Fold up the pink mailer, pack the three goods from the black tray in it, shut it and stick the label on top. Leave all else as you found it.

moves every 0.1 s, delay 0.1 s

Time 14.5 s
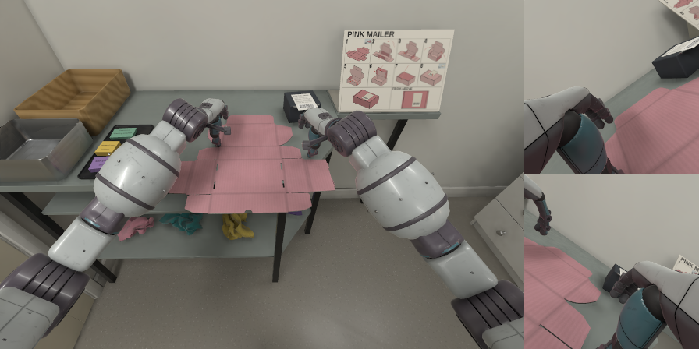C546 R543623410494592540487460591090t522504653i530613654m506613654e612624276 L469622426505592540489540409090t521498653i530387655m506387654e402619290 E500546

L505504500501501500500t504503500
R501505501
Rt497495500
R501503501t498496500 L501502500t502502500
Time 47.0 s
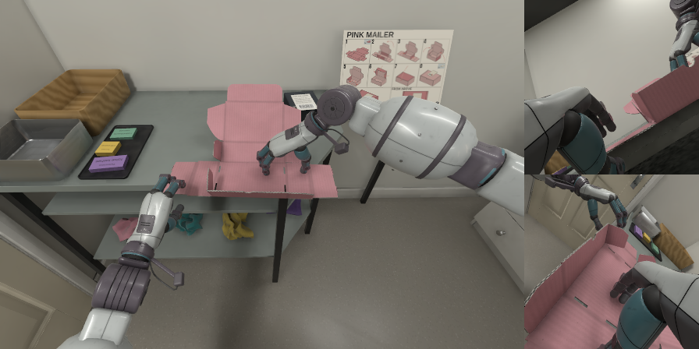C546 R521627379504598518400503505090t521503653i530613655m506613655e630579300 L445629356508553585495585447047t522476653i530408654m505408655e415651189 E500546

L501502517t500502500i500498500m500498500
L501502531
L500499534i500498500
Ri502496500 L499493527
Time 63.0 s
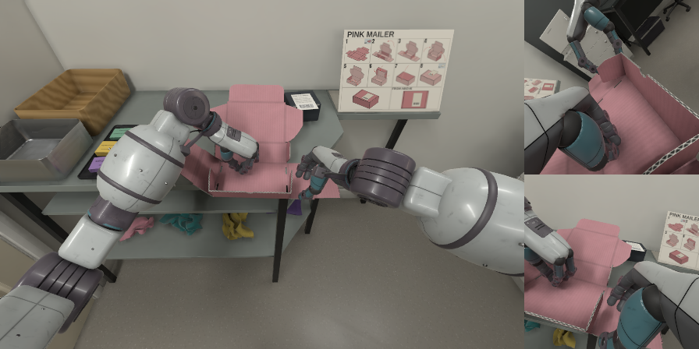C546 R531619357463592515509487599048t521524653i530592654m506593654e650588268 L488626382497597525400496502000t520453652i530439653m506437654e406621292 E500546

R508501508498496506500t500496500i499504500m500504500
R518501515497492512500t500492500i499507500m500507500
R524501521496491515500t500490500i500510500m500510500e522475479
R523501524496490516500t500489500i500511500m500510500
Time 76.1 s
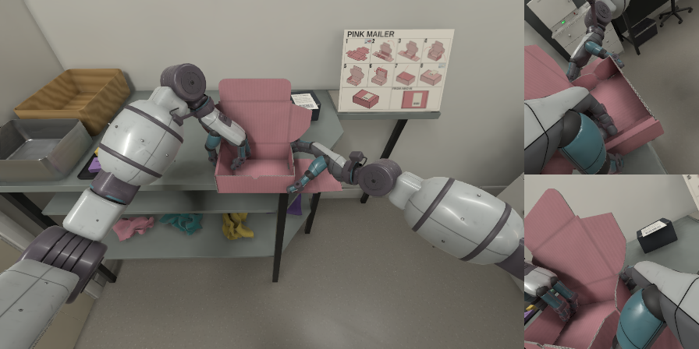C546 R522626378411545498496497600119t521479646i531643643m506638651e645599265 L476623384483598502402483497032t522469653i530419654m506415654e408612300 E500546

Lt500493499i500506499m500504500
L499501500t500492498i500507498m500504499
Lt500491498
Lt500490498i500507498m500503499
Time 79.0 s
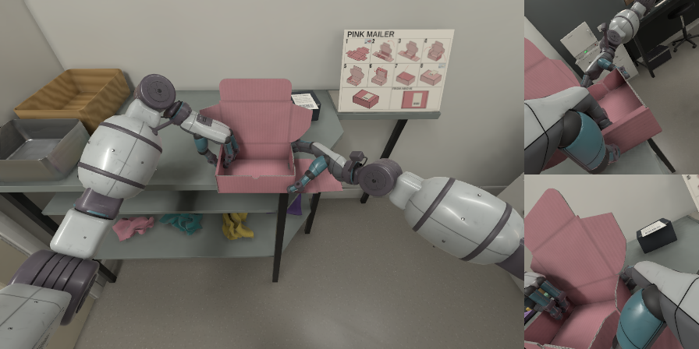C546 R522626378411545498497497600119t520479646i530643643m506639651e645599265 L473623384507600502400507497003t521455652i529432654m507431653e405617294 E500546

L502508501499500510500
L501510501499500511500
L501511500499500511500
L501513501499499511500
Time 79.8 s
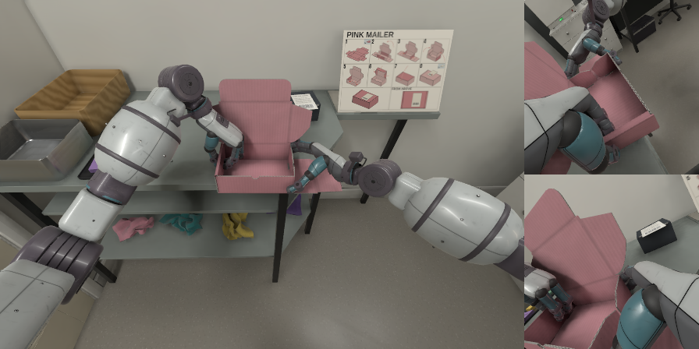C546 R522626378411545499497497600119t520479646i530643643m506639651e645600266 L474623384477597502403477497004t521457652i528434653m507432652e407611302 E500546

hold
Rt500510503m500484503
R499502501t499504502m500493502 L496514500
R502501501t500499500i500501500m499500500 L496513500
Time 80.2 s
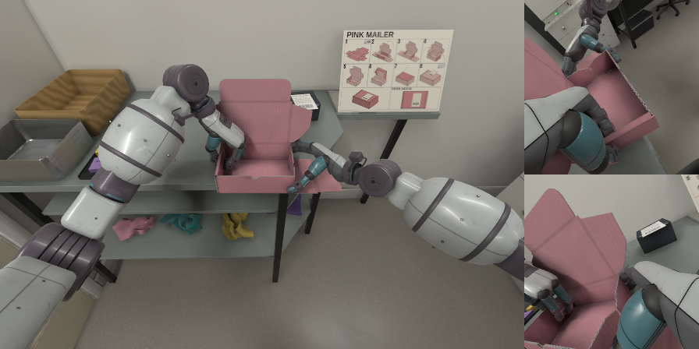C546 R522626378411545499497497600119t520478646i530643643m506639651e645600266 L474623384476597502403476497004t521457652i528434653m507432652e407610302 E500546

R506500502i500501499m500500499
R511499502t498500499i500501499m499500499 L497512500
R515497503t498499499i500502498m500500499
R521496502t500498499i500503498m500502499
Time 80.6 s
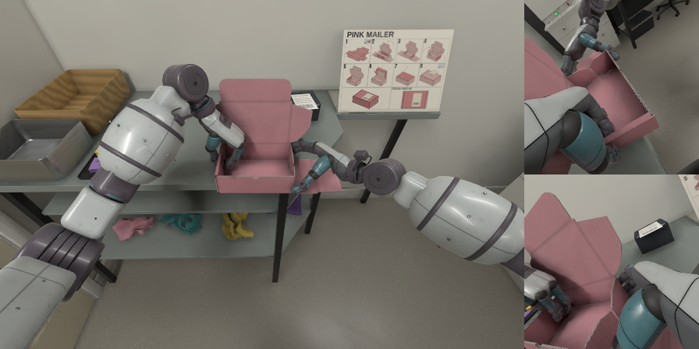C546 R526625378411545498496498600119t519477646i531644642m506640650e647598264 L474623384476597502403476497004t521457652i528434653m507432652e407610302 E500546

R524495501t503493497i500507495m500506496
R516497501t502491495i500509493m500509492
Rt500492496i499508495m500508492
Rt500495497i499504498
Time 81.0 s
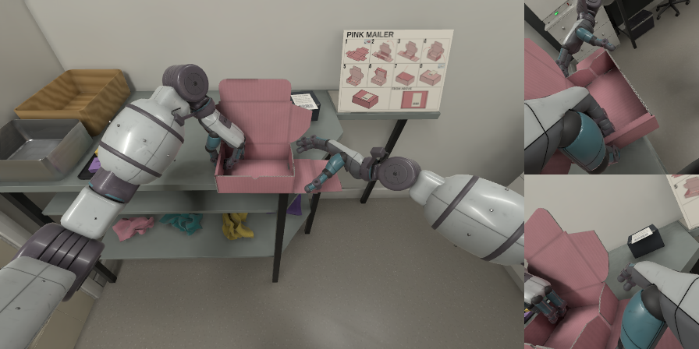C546 R533624378411545498496498600119t521470642i530653635m506648643e650596261 L474623384476597502403476497004t521457652i528434653m507432652e407610302 E500546

R499501502t500496498
R500499499500500499500t500503501m500498502 Lt503475491i501513495m500504499
R500493486501501496500t500507504i500496504m500494505e514480495 L497511501t503477493i501512496m500503500
R499487472502503493500t500511506i500493506m500491507e521471488 L496510500t503480494i500510497m500502500e495500498
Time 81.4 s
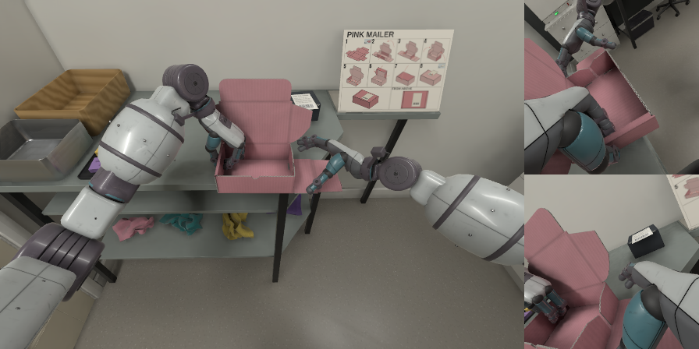C546 R533622375412547498497498600119t521469642i530654636m506648643e652592260 L474623384476597502403476497004t521458652i530434653m507432652e407610301 E500546

R495484468502504490500t500508505i500490509m500489508e515486483 L496509500t502481494i499509497e492497498
R489483472503504489500t500504502i500489508m500489507e502509484 L497509500t502482494m500502499e491497498
R485483477503505488500i500489508m500489506e493522489 Lt502483495i500508497e492497498
R478483479504506485500t500501501i500489507m500489504e486526500 Lt502484495m500502500
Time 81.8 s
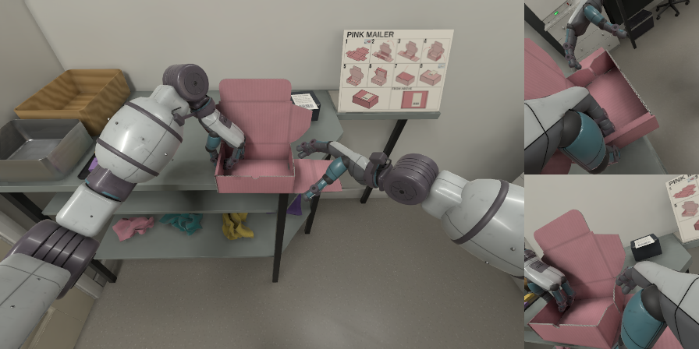C546 R530615363421561506503493600119t521477647i530641647m506634652e655593253 L474623384476597502403476497005t521457653i529433654m506432652e405608302 E500546

R470483480504506483500t500504503i500489507m500489502
R464484482505506483500t500507505i500489506m500496501 Lm500501500
R460487485505507483500t500508504i500488503m500497500
R458492487505507482500t500510504i500495502m500497500
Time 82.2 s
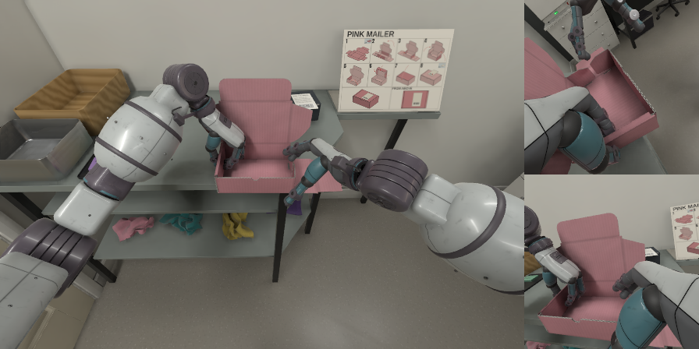C546 R517608355439577519511484598119t521483651i530627654m506626654e643605263 L474623384476597502403476497005t521457653i529433654m506431653e404608302 E500546

R456494489505507482500t501507502i500498500e446523549
R454497491504506482500i500497500e439518552
R454500492504506482500t500502501i500497500e434515551
R454504494504507481500t500503500e430511549
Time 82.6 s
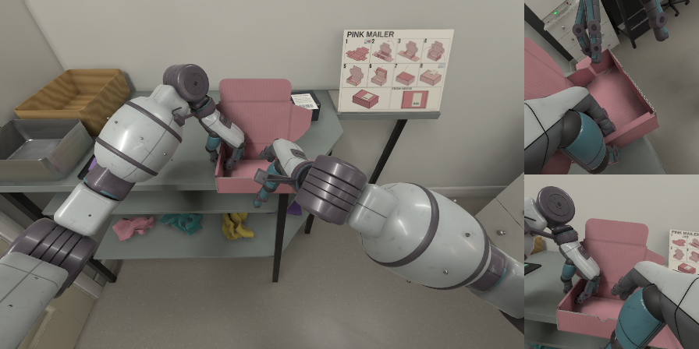C546 R500607351463588530516474595110t522490653i529618657m506623654e619614283 L474623384476597502403476497005t521457653i529433654m506431653e404608302 E500546

R453506496504507481500e428505546 Lt502485495i500508497m500502499
R452508498504506481500e428500541
R453511500504506482500t500501500e431497535
R456515504504507482500t500503501i501508498m500499500e435494530 L497508500
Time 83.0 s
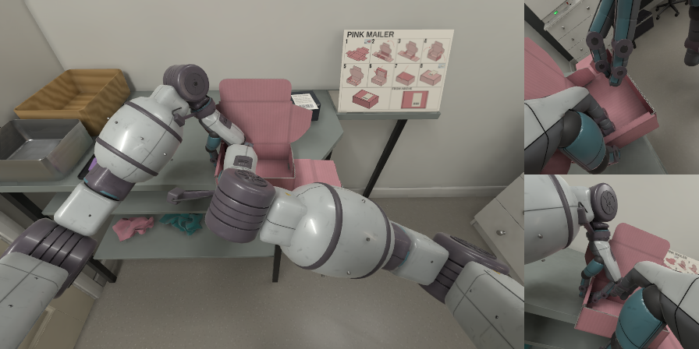C546 R481610350490592539518463591107t522493653i529618657m506623654e589615301 L474624384476597502403476497005t521457652i529433653m506431652e404608302 E500546

R461517507504507483500t500507501i500505498m500497500e441492524
R475512506503504488500t500499500i500506498m500499500
R490505502t500498500i500499499m500501500
Lt502486496
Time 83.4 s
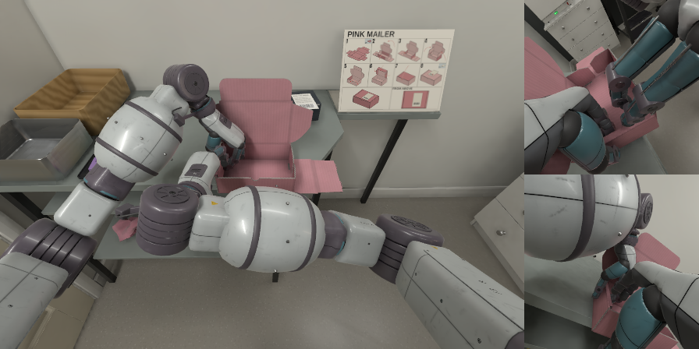C546 R471614352509590543517456588107t522495654i530624655m506621654e572612307 L474624384476597502403476497005t521457652i530433654m506431652e405608302 E500546

Rt500499500
hold
hold
R500501501
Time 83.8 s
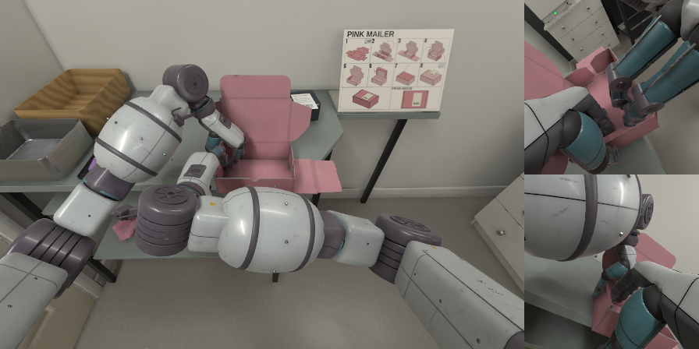C546 R471614352508590543517456588108t522494654i530622655m506622654e572612307 L474624384476597502403476497005t521457652i530433653m506431652e404608302 E500546

hold
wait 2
R499507505
R499512508500501500500
R499514506
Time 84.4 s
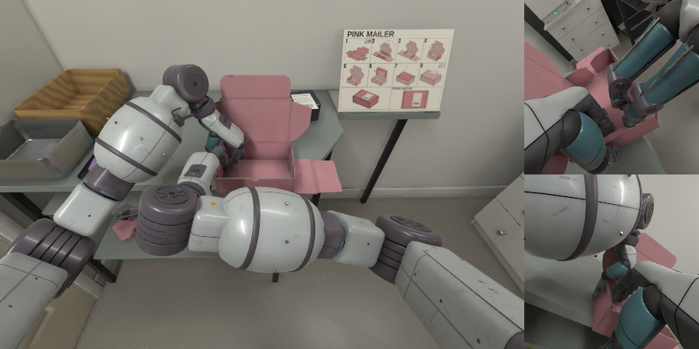C546 R471616354509590543517456588108t522494654i530622655m506622654e572613307 L474624384476597502403476497005t521457652i530433653m506431652e404608302 E500546

R499513502
R500514501
R500517502e504503496
R501519503i500495501
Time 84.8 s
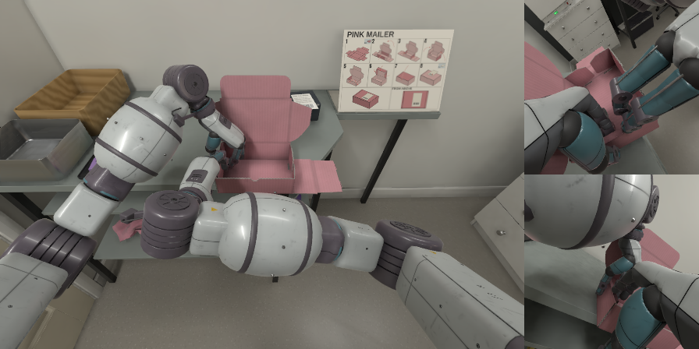C546 R471620354508589545517454587111t522494654i530628653m506622654e573615305 L474624384476597502403476497005t521457652i530433654m506431653e404608302 E500546

R501521503i500491503
R502519504i499486504
Ri499481505
Ri497476506
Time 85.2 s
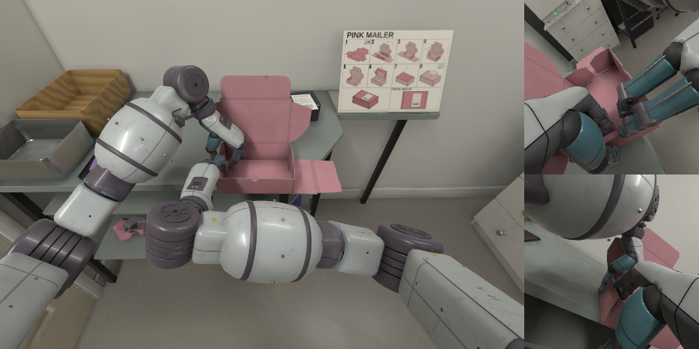C546 R470623355508587548516451586115t522494654i533637650m506622654e574616305 L474624384476597502403476497005t521457652i529432654m506431653e404608302 E500546

Ri496474506
Ri495472506 Lt503487496i500508497
R503511502i494470506 L497508501t503489497i500506498m500502500
Ri494469505 L497509501t502491498m500501500
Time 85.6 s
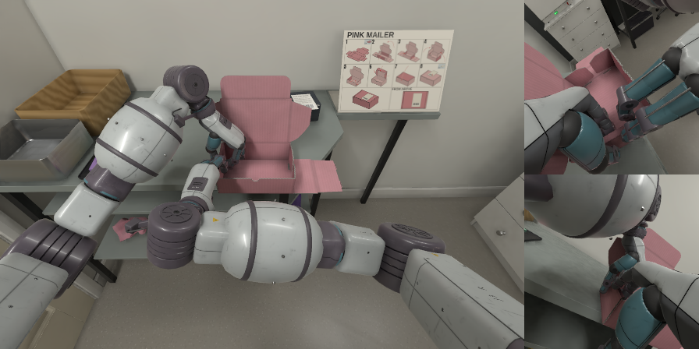C546 R470623355508587548515451586113t522494654i535633652m506622654e574615305 L474624384476597502403476497005t521457652i530432654m506431653e405608302 E500546

Ri493468505 L498510501t502492498i500505498
Ri493466505 L498511501
Ri493464505 Lt501492498i500504499
Ri493463505 Lt501493498
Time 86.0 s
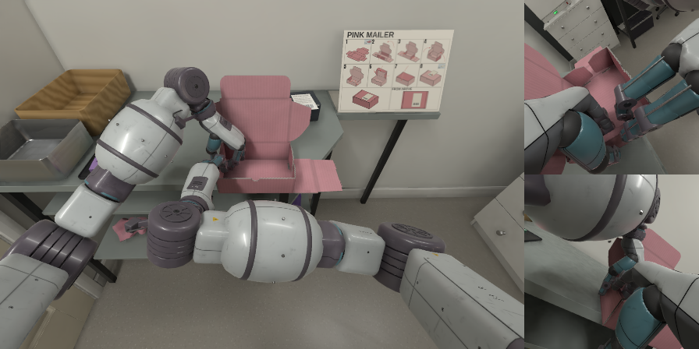C546 R470623355508587548515451586112t522494654i533631652m506622654e574615305 L474626384476597502403476497006t522458653i530432653m506430653e405609302 E500546

Ri492461504
Ri492460504 Lm500501500
Ri493459503 Lt501494499
R505506500i493458503
R505495500i493456502
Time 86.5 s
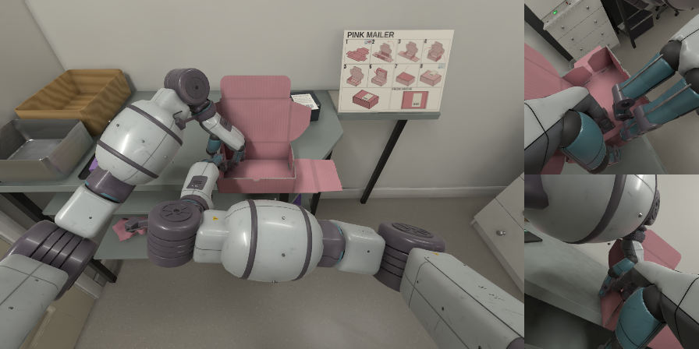C546 R470622355508587548515451586110t522494654i531626654m505622654e574615305 L474626384476597501403476497006t523457653i530431654m506430653e405609302 E500546

R503488500i494459501e494496505 L497504502
R502484500i496467500e493494507
R502489500i498480499
R501496500i498495500 Lt498494498
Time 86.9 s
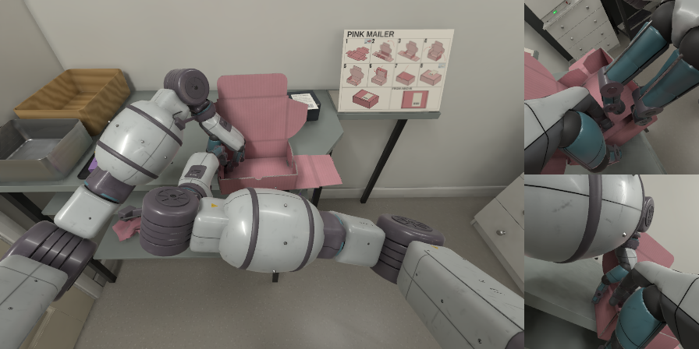C546 R471615355508589545516455588092t522494653i525589656m506622654e573612307 L474626383476597501403476497006t523458653i530431654m506431653e404609301 E500546

Ri500506501
R501500500i498511501
R501500500i501515500 Lm500499500
Ri499516499
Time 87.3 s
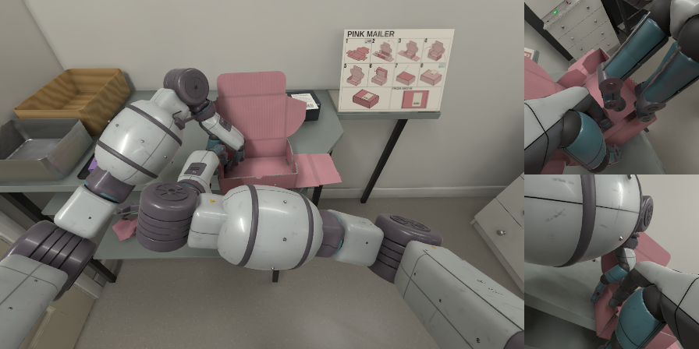C546 R471615354509590543517456588096t522494653i524598657m506622654e572612307 L474626384476597501403476497006t523458653i530431654m506431653e404609301 E500546

R505503501500496500500i504519499
R512507501500490500500i504517499
R512511501500491500500i504513499
R506513500i502506499
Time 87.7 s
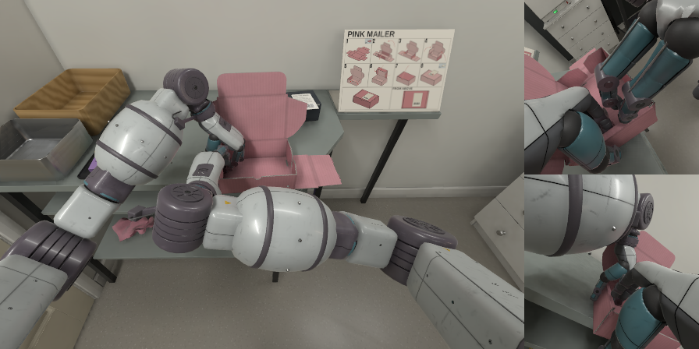C546 R474617355505590544509456589107t522494653i529620656m506622654e581612305 L473626384476597501403476497007t522458653i530432654m506430653e404609301 E500546

R500514500e507503496
R499516500e505502497
R500518501i502496501
R500517501
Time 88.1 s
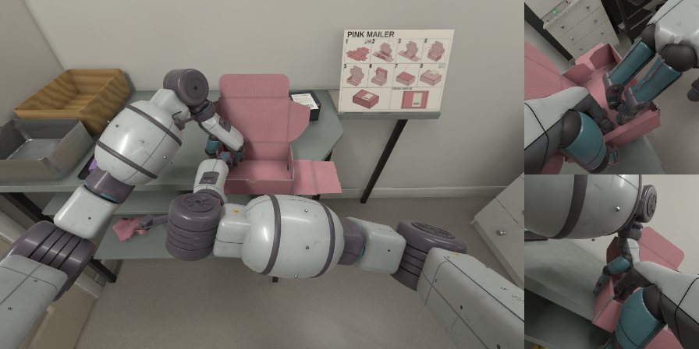C546 R475623354504590544508455589109t522494653i529623655m506622654e583614303 L473626384476597501403476497007t521458653i530433654m506429653e404609301 E500546

R500510501499499500500i502498500
R499505500
Ri501499500
hold
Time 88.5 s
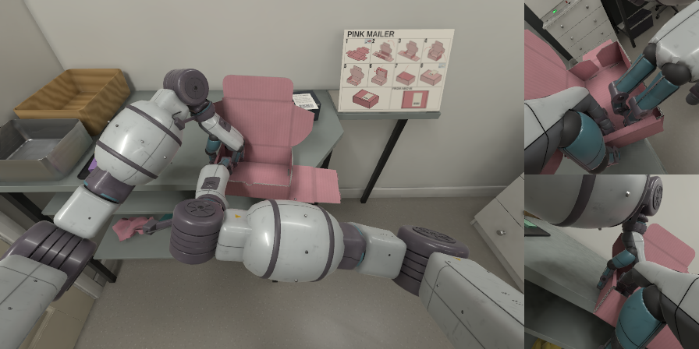C546 R475626354504590544508456589108t522494654i530622654m506622654e583615302 L473626384476597501403476497007t520458653i530433654m506429654e404609301 E500546

hold
R500493501
R500482501
R499475500e496490510
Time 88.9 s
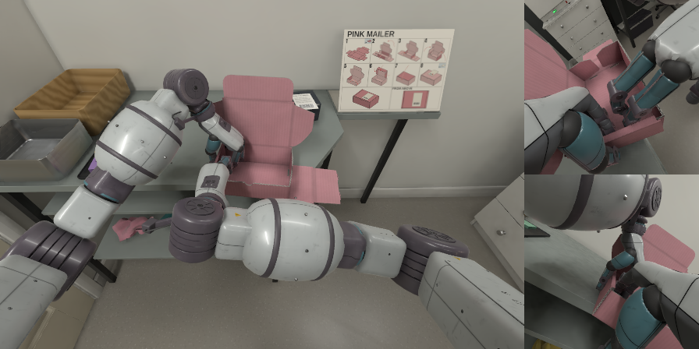C546 R475622355504590544508456590108t522494654i530621655m506622654e583614303 L473626384476597501403476497007t520458653i530433654m506429654e404609301 E500546

R500475499i500501500e495489510
R500483500e497493507
Ri499501500 Lt502493498i500503499m500502500
R500500500
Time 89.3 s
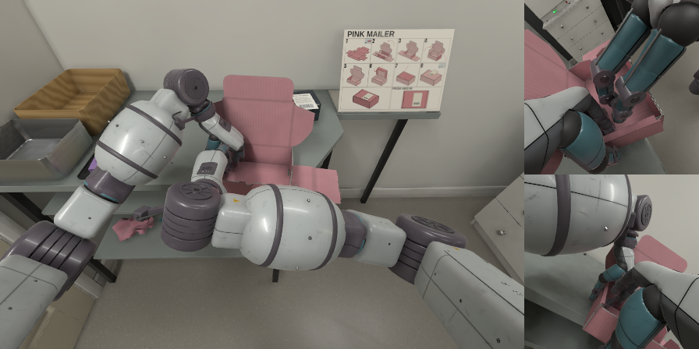C546 R475615354504590544508456590108t522494654i530622655m506622654e582611306 L473626384476597501403476497007t520458653i530433654m506429654e404609301 E500546

hold
hold
hold
hold
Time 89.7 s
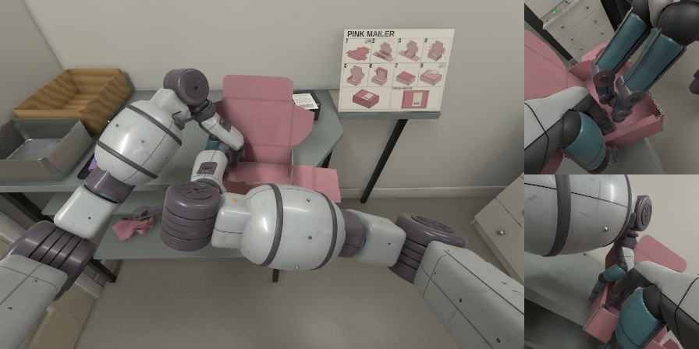C546 R475615354504590544508456590108t522494654i530622655m506622654e581611306 L473626384476597501403476497007t521458653i530433654m506429654e404609301 E500546

R500500500
hold
hold
R492502501500506500500
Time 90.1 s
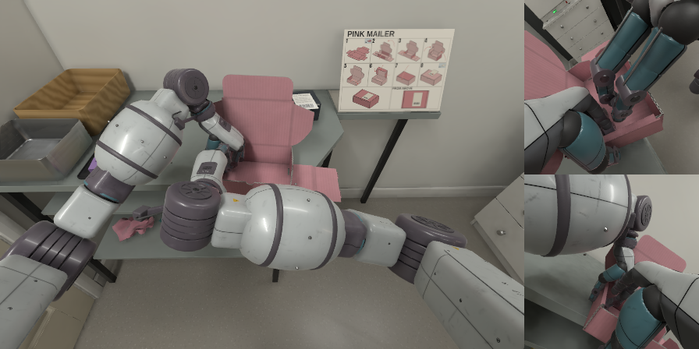C546 R475615354504590544508456590108t522494654i530622655m506622654e581611306 L473626384476597501403476497007t521458653i530433654m506429654e404609301 E500546

R485504501500512500500
R481506501500514500500e452526487
R483507501500512500500e447547464
R491510500500508500500e462543463
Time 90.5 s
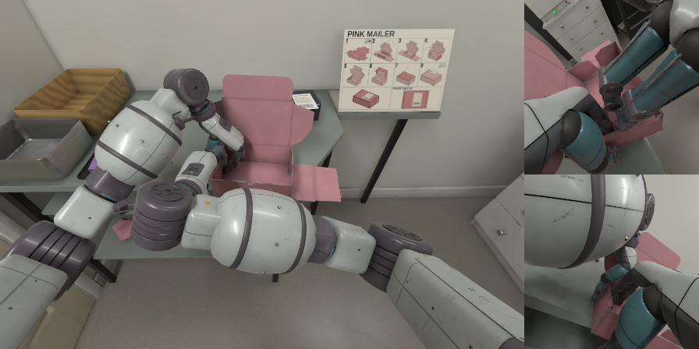C546 R468617355511590542524457587108t522494654i530622655m506622654e563622299 L474626383476597501403476497007t521458653i530433654m506429654e404609301 E500546

R498512499e485524476
R501513501e499511487
R501516501
R502519502i500496501 Lt503493499m500502499
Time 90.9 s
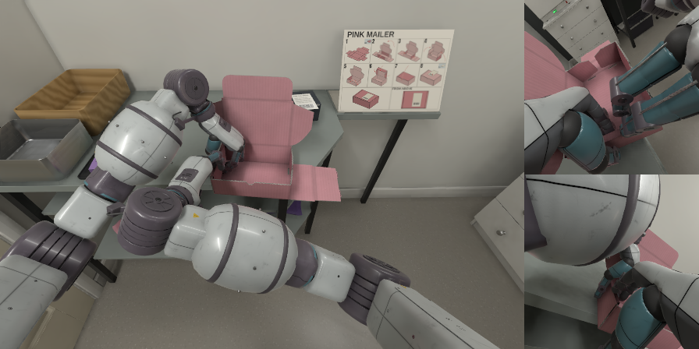C546 R467620355512589544526455585111t522494654i530628653m506622654e559629293 L473626384476597502403476497007t521458653i530433654m506429654e404609301 E500546

R502521503i500492502
R503519503i499487503
R504514503496501500500i497483504
Ri495479505
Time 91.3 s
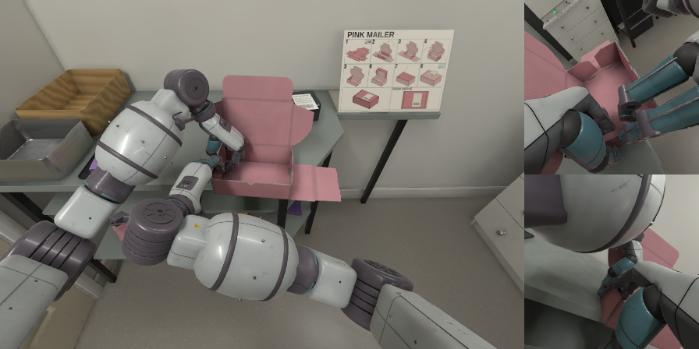C546 R467623355513588547524452584114t522494654i534634651m506622654e560630292 L474626384476597502403476497007t521458653i530433654m506429654e404609301 E500546

R504511503i495477505
R504509503i494476505
R504501503i494473506
R504491502i493472506
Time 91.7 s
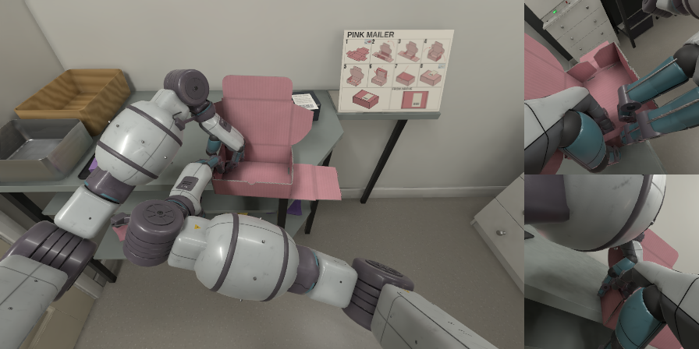C546 R467622355513588546524452584112t522494654i533629653m506622654e560630292 L474626384476597501403476497007t522458653i530432654m506429654e404609301 E500546

R503484501i494473504e492494508
R502480500i495479502e491492510
R502485500i496489500
Ri498502500
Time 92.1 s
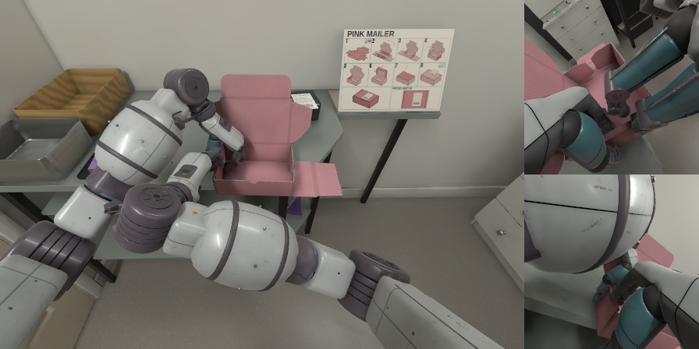C546 R468615355513589543525455586099t522494654i527603657m506622654e558627295 L474626383476597501403476497007t523458653i530432654m506429654e404609301 E500546

Ri502515499
Ri503518498
R500500501i503511498m500499500 Lt500493497i499504498
R503495501499495498500t500504500i502502499m500495500 L499501500t501488496i499507497m500503498
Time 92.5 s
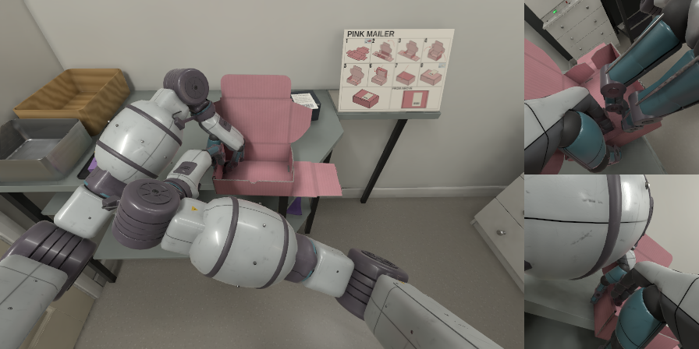C546 R468614355513590542526456586107t522494653i529619655m506622654e557627295 L473626383476597501403476497007t522458653i530432654m506429654e404609301 E500546

R506490501498489495500i501498499 L499500500
R508489501498485494500t500504500i500497500m500495500 L500499502500499498500t502487497i500508498m500504499
R507491501498484494500t500503500i500496500m500495500e526489508 L500499504500499496500
R505493503498484494500t500504500i500495500m500495500e527488508 L499500505500499496500
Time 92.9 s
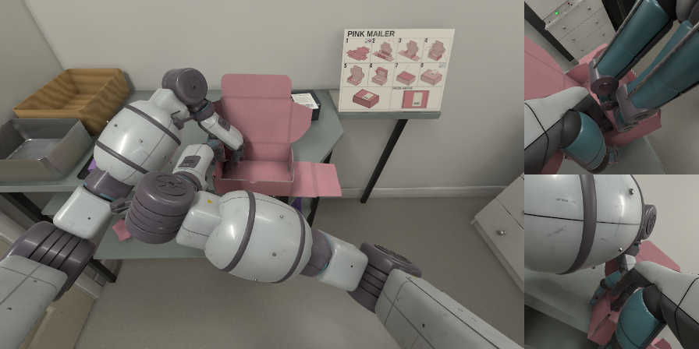C546 R471610355512590542505457590097t522499654i530616655m506616654e566623298 L473626384479598501402479497006t522457653i530433654m506430654e404609300 E500546

R505494504497483494500m500495500e526488507 L499501506500498496500
R505494504497483494500t500503500i500496500m500495500e526489506 L500501506500498495500
R505493504497483494500t499503500i500495500m500495500e525488506 L500501506500499495500
R505495505497483494500t499503500i500495500m500495500e525487505 L499501506500499495500
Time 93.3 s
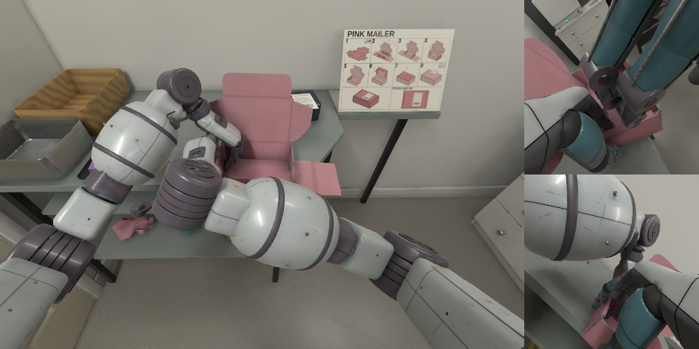C546 R472608356510590541477462589087t522503654i530610655m506610654e577618301 L474626386486599500401486495005t522457653i530433654m506430654e404610300 E500546

R505495506498483494500t500503500i500495500m500495500e525485505 L499501506500498495500
R505495507498483494500t500503500i500495500m500495500e524485506 L499502506500498495500
R504495507497483494500t500503500i500495500m500495500e523484506 L499502505500498495500
R504496508497484495500t500503500i500495500m500495500e522483506 L499503504501499496500
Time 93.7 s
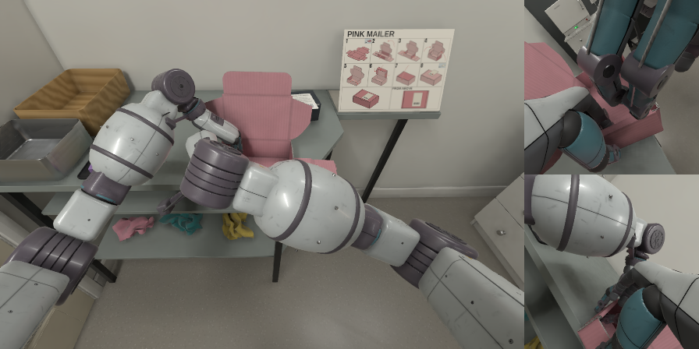C546 R474605359509591541452468581077t521506654i530603655m506603654e587611304 L474626389494600500401493492005t522457653i530433654m506429654e405611299 E500546

R504497508497484495500t500503500i500495500m500495500 L499503504501499497500
R504498509497483494500t500503500i500495500m500495500 L500504502
R503498510497483494500t500503500i500495500m500495500 L500505501
R502498510497483494500t500503500i500495500m500495500
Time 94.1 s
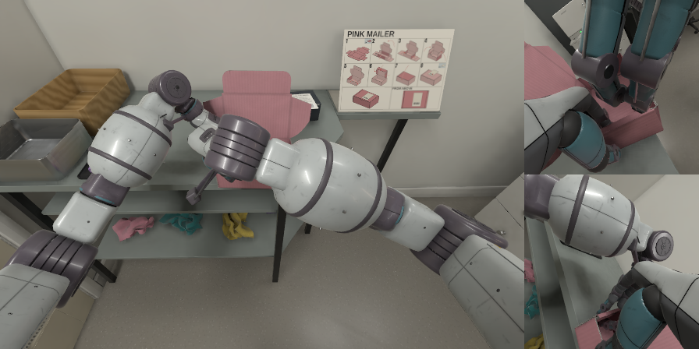C546 R476604362508591540430476568067t521510654i530597655m506597654e595603307 L474626390496600500400496491005t522457653i530433654m506430654e405612299 E500546

R502498510497483494500t500504500i500495500m500495500
R502499510497483494500t500504500i500495500m500495500
R501500510497484494500t500504500i500495500m500495500
R500501510497484494500t500505500i500495500m500495500
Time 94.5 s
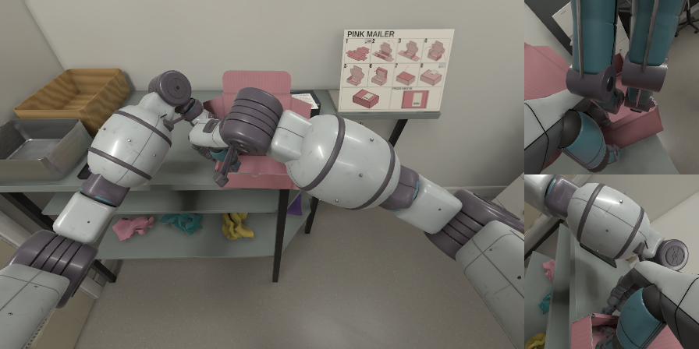C546 R476603366507592538414487549057t521514654i530591655m506591654e600595310 L474626390496600501400496491005t522457653i530433654m506430654e405612299 E500546

R499501510497483494500t500505500i500495500m500495500e505479509
R499501510497483494500t500505500i500495500m500495500
R498501510497484494500t500506500i500495500m500495500
R497503509497484494500t500506500i500495500m500495500
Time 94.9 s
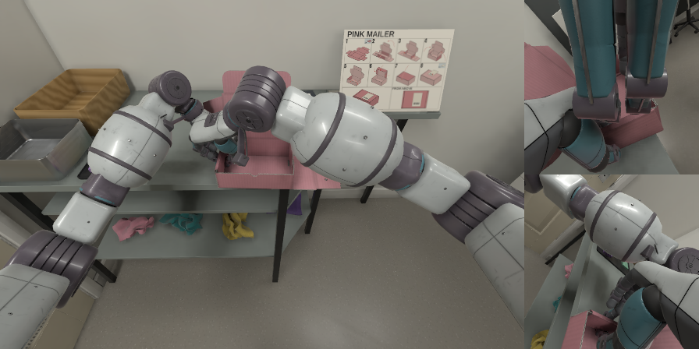C546 R476604370507593536403497526044t521520654i530585655m506585654e601587314 L474626390496600501400496491005t522457653i530433654m506430654e405612299 E500546

R496504508497483494500t500506500i500495500m500495500
R494505509497484494500t500506500i500495500m500495500
R492507510498485494500t500506500i500495500m500495500 L500505501
R493506508499490496500t500507500i500494500m500495500
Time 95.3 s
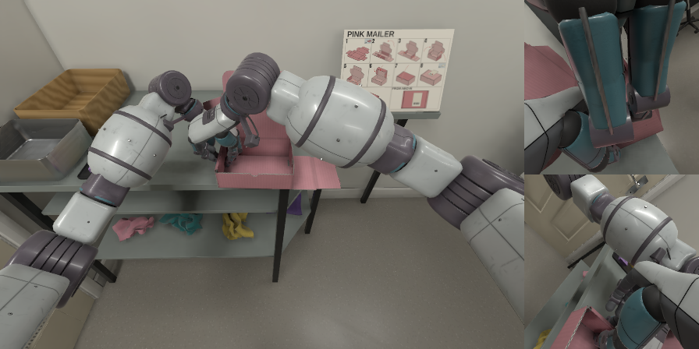C546 R473606373507593535400507501031t522527654i530579655m506578654e596582318 L474626390496600501400496492005t522457653i530433654m506430654e405612299 E500546

R497503504t500507500i500494500m500495500
Rt500507500i500494500m500495500
Rt500507500i500494500m500495500
Rt500507500i500494500m500495500
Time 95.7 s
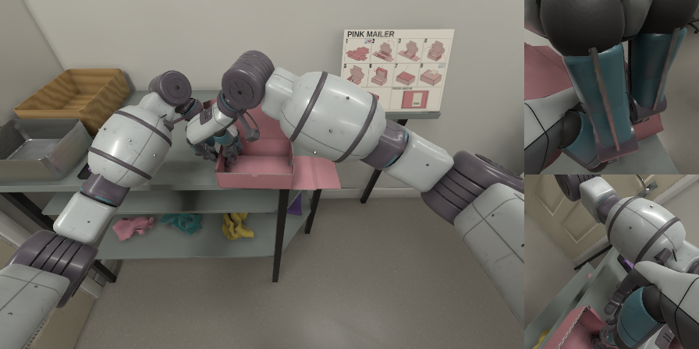C546 R473606374507593535400508498016t522536654i530571655m506572655e595582319 L474626390496600501400496492005t522457653i530433654m506430654e405612299 E500546

Rt500507500i500494500m500495500
Rt500507500i500495500m500495500
R501502502t500507500m500495500
Rt500507500
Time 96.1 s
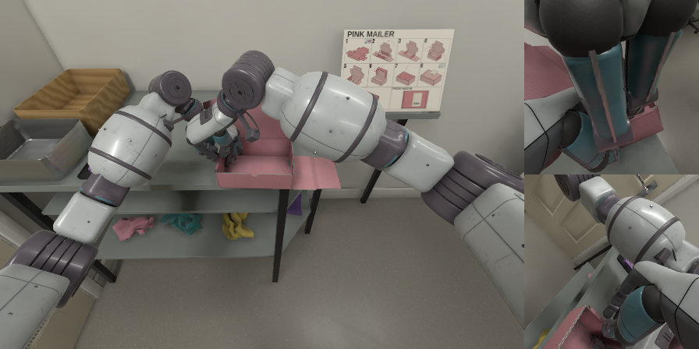C546 R473607374507593535400508498001t522544654i530565655m506566655e595582318 L474626390496600501400496492005t522457653i530433654m506430654e405612299 E500546

R500501501t500507500 Lt501488496i499507497m500504498
Rt500503499i500498499
Rt500505498i500497498m500499499
Rt500506498i500496498m500498499
